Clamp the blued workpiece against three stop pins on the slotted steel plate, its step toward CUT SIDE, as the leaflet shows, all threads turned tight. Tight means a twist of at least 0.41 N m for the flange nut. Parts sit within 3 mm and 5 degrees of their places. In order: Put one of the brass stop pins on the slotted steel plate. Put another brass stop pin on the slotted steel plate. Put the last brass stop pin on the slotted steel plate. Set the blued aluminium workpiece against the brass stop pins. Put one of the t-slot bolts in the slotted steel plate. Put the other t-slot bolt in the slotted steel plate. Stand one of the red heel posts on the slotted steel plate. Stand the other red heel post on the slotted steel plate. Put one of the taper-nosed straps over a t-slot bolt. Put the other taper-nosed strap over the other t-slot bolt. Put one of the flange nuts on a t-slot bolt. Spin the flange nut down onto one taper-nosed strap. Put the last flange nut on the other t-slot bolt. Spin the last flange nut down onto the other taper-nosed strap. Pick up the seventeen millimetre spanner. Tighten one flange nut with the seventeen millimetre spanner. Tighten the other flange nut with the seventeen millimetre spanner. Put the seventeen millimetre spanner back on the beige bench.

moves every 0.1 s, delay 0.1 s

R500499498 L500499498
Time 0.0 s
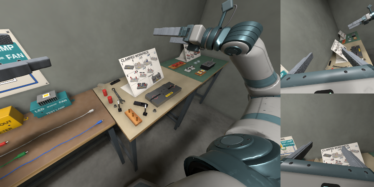C540 R526523376433507574572532562128e635572321 L424522317538509592587530461128e355588260 E473539

R500498498 L500498498
R500495498e500495500 L500495498e500498500
R500490498e500491500 L499491498e501494500
R500485498e500486500 L499485498e501488499
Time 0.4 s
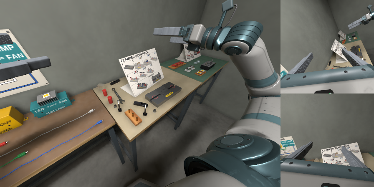C540 R526522376433507574572532562128e635572321 L424521317538509592587530461128e355587260 E473539

R500480498e500481500 L500481498e501483499
R500475498e500476500 L500476498e500478499
R499471498e501470500 L500471498e500474500
R499466498e502464499 L499466499e500469501
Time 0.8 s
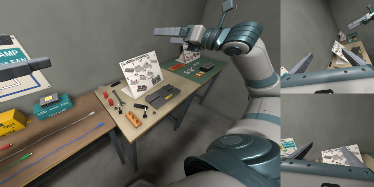C540 R526523376433507574572532562128e636574321 L424522316538509592587530461128e355589260 E473539

R500463498e503460497 L499464499e500466502
R500464498e503462498 L500465498e500467502
R500468499e501467499 L500468498e500470501
R500471499e500471500 L500470498e500473500
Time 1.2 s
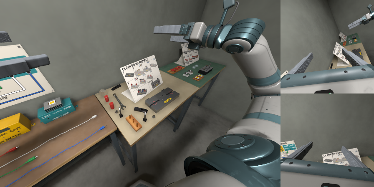C540 R526521376433507574572532562128e636571320 L424520317538509592587530461128e355587261 E473539

R500471499e500472500 L499471499e500474500
R500472498e500473500 L499472498e501475500
R500471498e500472500 L499472498e501475500
R500470498e500471500 L500471498e501474500
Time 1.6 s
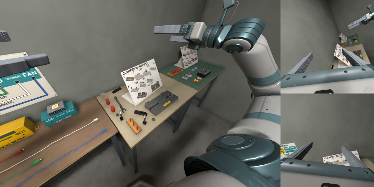C540 R526521376433507574572532562128e636571320 L424520317538509592587530461128e355587261 E473539

R500469498e500470500 L500470498e500473500
R500471498e500471500 L500471498e500473500
R500472498e500472500 L500472498e500475500
R500471498e501471499 L499472498e500474500
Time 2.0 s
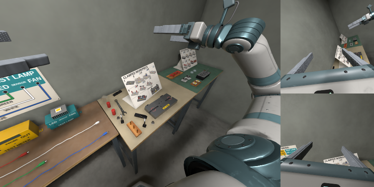C540 R526521376433507574572532562128e636570320 L424520317538509592587530461128e355587261 E473539

R500473498e500474500 L499474498e501477499
R500472498e500474500 L499473498e501476499
R500472498e499473501 L500472498e501475499
R499469498e500469500 L500468498e500471500
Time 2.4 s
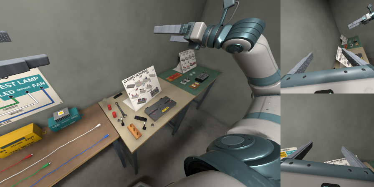C540 R526521376433507574572532562128e637571320 L424520317538509592587530461128e355587261 E473539

R499469498e500469500 L500468498e500471500
R500468498e501468500 L500468498e500471500
R500470498e500471500 L499470498e501473500
R500470498e500471500 L499471498e501474500
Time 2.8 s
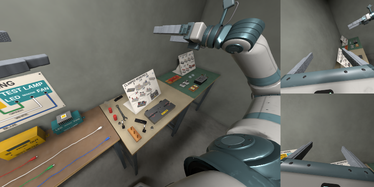C540 R526521376433507574572532562128e636571320 L424520317538509592587530461128e355587261 E473539

R500470498e500470500 L499470498e501473500
R500469498e500470500 L500470498e500472500
R500470498e500470500 L500470498e500473500
R500470498e500471500 L500471498e500473500
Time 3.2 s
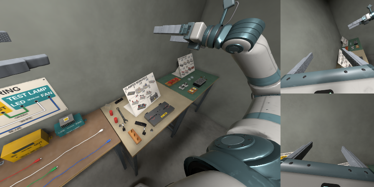C540 R526521376433507574572532562128e636571320 L424520316538509592587530461128e355587261 E473539

R500472498e500473500 L500472498e501475500
R500475497e498479502 L499475498e501479499
R500479497e496485503 L499480498e502483498
R499485498e496490503 L499485498e501489498
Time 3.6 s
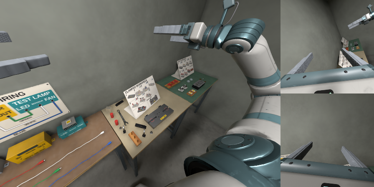C540 R526521376433507574572532562128e636571320 L424521317538509592587530461128e355587261 E473539

R499490498 L500490498
hold
hold
hold
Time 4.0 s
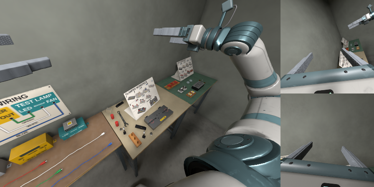C540 R526523376433507574572532562128e635572321 L424522317538509592587530461128e355588260 E473539

hold
hold
R500499498 B500498501
B502492503
B504483505
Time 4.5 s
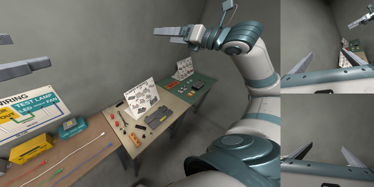C540 R526522376433507574572531562128e636572321 L424522317538509592587530461128e356587260 E473539

B506474508
B508466511
B510458514
B511451516
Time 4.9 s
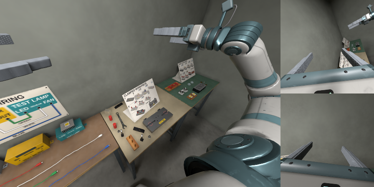C540 R526522377433507574572531562128e635572320 L424522317538509592587530461128e355587260 E473539

B512446517
B514441519
B515438520
B516435521
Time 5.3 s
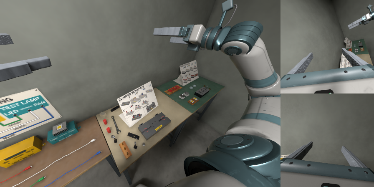C540 R526522376433507574572531562128e634572318 L424521317538509592587530461128e353587260 E473539

B516434521
B516434522
B515435521
B514438520
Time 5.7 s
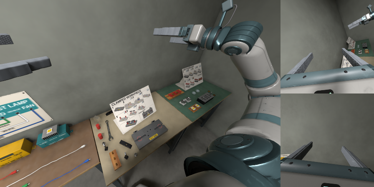C541 R526523376433507574572532562128e633572317 L424522317538510592587530461128e353587259 E473539

B513442519
B513447518
B511452516
B509459513
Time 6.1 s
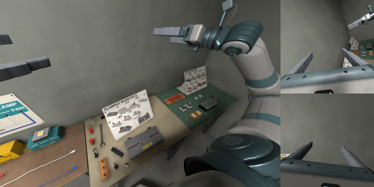C541 R526523376433507574572532562128e633572318 L424521316538509592587531461128e353587259 E473539

B508467510
B506476508
B503485505
B501493503
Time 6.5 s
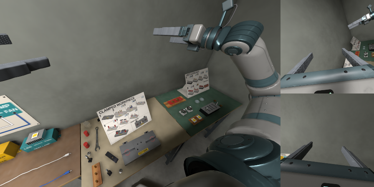C541 R525523376433507574571532562128e634571319 L423521316538510592587531461128e353587258 E473539

L497499495
hold
hold
hold
